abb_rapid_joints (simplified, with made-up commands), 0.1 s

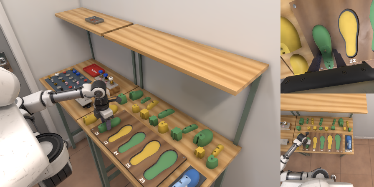R joints -96 96 79 129 -101 -95 -31, 553 185 34, 0 1 -100, -6 -100 -1, 41. Torso joints 520. Base. Camera 228 -512 765, 51 63 -59, 75 -66 -6
MoveAbsJ [-95.6,95.5,79.4,129.4,-100.8,-95.1,-31.5], v10, fine, tool0;
g_MoveTo 41.0;
Set_torso [520.0];
Set_base [0.0,0.0,0.0];

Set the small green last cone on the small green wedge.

MoveAbsJ [-95.5,97.2,77.4,128.6,-103.3,-95.6,-31.2], v80, fine, tool0;
